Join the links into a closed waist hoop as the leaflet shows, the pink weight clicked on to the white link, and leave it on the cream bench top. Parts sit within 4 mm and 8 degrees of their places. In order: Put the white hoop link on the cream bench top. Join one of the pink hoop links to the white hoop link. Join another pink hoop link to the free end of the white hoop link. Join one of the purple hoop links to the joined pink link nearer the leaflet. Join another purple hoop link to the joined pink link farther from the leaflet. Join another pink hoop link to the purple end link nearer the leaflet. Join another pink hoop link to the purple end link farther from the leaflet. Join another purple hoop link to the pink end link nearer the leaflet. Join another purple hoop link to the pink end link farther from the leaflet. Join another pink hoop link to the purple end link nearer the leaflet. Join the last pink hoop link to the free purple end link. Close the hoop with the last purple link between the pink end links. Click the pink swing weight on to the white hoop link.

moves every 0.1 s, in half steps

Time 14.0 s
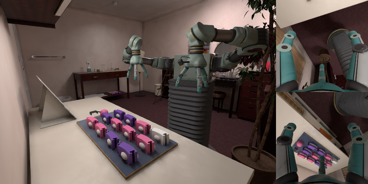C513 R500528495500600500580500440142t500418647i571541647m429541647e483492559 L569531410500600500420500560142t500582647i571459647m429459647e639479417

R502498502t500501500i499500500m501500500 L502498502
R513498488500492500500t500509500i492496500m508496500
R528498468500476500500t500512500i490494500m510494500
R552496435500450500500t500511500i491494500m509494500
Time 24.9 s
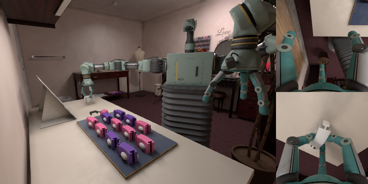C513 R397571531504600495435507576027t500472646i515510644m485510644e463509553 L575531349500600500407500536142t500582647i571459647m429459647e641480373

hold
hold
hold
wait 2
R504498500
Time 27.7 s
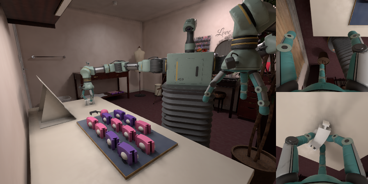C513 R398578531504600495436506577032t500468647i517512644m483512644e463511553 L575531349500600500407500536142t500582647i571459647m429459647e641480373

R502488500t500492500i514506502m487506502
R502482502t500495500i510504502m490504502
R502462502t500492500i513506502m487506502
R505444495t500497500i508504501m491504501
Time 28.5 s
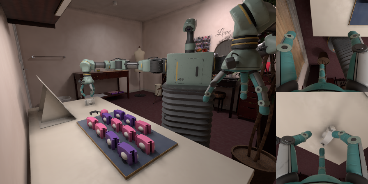C513 R402565521503600496434505575063t500460647i534519646m466519646e464507554 L576531349500600500407500536142t500582647i571459647m429459647e641480373

R570484352500486502500e481506476
R572492350500486502500e473508461
R572496350500484500500e463510448
R572496350500484500500e459506432
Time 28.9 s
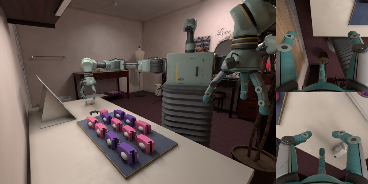C513 R414563495503600497428504569063t500460647i534520646m466520646e460508549 L575531349500600500407500536142t500582647i571459647m429459647e641480373

R572496350500482500500
R572496350500482502500
R572496350500482502500
R572496348500482502500
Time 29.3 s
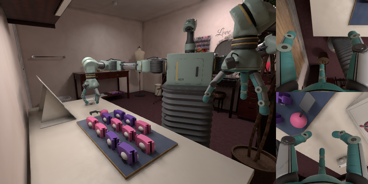C513 R428563465502600498420502560063t500460647i534520646m466520646e453509534 L575531349500600500407500536142t500582647i571459647m429459647e641480374

R572498348500482500500
R572498350500482500500
R572498350500482502500e474496358 Le496502499
R572496350500484502500
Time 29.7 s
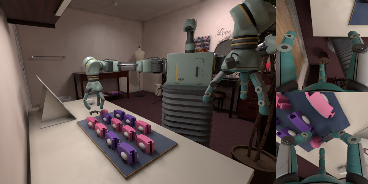C513 R440564438501600500414501550063t500460647i534520646m466520646e447509512 L575531349500600500407500536142t500582647i571459647m429459647e641480374

R572494350500484502500
R570496350500484502500
R569498354500486502500
R564502365500488502500
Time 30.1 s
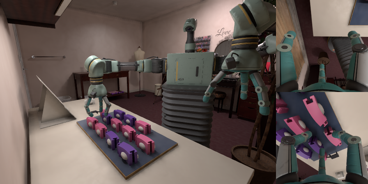C513 R452564411501600501409500542063t500460647i534520646m466520646e447508485 L575531349500600500407500536142t500582647i571459647m429459647e641480373

R552512397
R536522433498494500500
R518518468
R509508489498498500500
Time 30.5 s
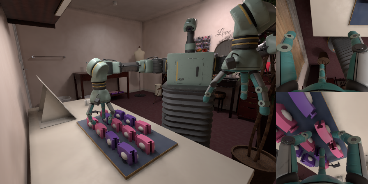C513 R458567400500600501408500539063t500460647i534520646m466520646e450509470 L575531348500600500407500536142t500582647i571459647m429459647e641479373

hold
hold
hold
R502512500
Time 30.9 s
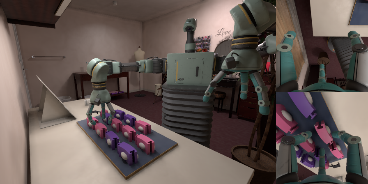C513 R458567399500600500408500539063t500460647i534520646m466520646e451510470 L575531349500600500407500536142t500582647i571459647m429459647e641479373

R502528500
R502538500
R502536502
R502524502
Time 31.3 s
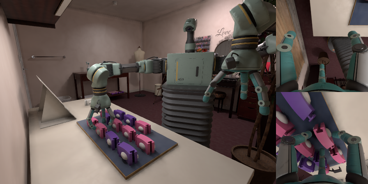C513 R458574399500600500408500539063t500460647i534520646m466520646e451513469 L575531349500600500407500536142t500582647i571459647m429459647e641479373

R502514502t500504500i497498500m503498500
Rt500512500i490494500m510494500
R502500502t500512500
Rt500512500i490494500m510494500
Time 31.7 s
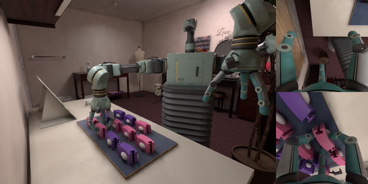C513 R458575399500600500408500539043t500471647i526515646m474515646e451514470 L575531349500600500407500536142t500582647i571459647m429459647e641479373

Rt500506500m509495500
Rt500501500i499500500m501500500
Rt500505498i492496497m507497497
Rt500511495i485491493m513493493
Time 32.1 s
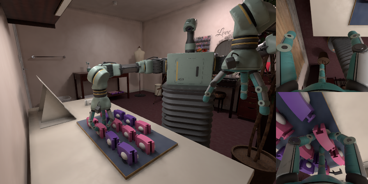C513 R458575399500600500408500539039t500474647i526515647m476513647e451514470 L575531349500600500407500536142t500582647i571459647m429459647e641479373

Rt500515493i479488490m519490490
Rt500512495i482490492m515494494
Rt500509496i482489491m512497495
Rt500506498i484490493m508501498
Rt500508497i482488492m510501497
Ri481488491m511500497
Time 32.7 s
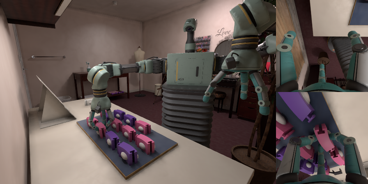C513 R458575399500600500408500539029t500480644i524515646m482506643e451514470 L576531349500600500407500536142t500582647i571459647m429459647e641479373

R502494502i481487490m511500496
R502474502i482487491m511501496
R502448502t500506497i484489492m509503497
R499422506500504500500t500504499i487490494m506504499
R492412519500514500500m506505499
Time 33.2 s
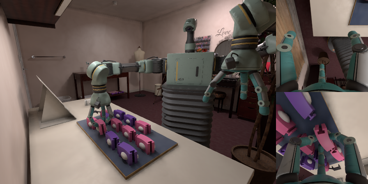C513 R458569399500600500408500540029t500480644i524515646m483507643e451510470 L575531349500600500407500536142t500582647i571459647m429459647e641479373

R470422552500540502500i486490494m506504499
R448442587500568502500t500504498
R432464615500596502500t500505498i484489493m507503498
R425480626500612502500t500506497i482488491m509502497
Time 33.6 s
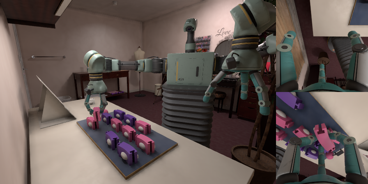C513 R450558412499600500427500569029t500480645i525514646m483507643e447506482 L576531349500600500407500536142t500582647i571459647m429459647e641479373

R425490626500620502500t500508496i480487490m510500496
R428496622500622502500m511500496
R432496617502622504500
R433496613502624504500i481487490
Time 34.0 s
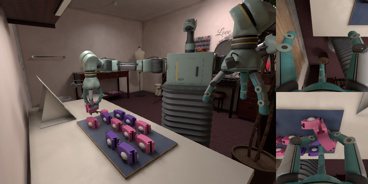C513 R437557433499600501493499600028t500480644i525514646m483507643e446507503 L575531349500600500407500536142t500582647i571459647m429459647e641480373

R435496611502624502500
R435496609502624502500
R437498609504622500500
R437496607504622501500
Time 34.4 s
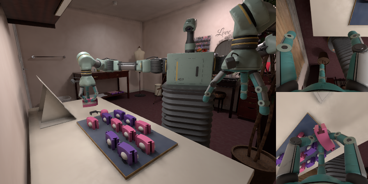C513 R425557453500600503563498577028t500480644i525514646m483507643e447508517 L575531349500600500407500536142t500582647i571459647m429459647e641480373

R437496607504622501500i480488490m511502496
R437496607502622502500
R435496609502622500500
R435496611502622500500
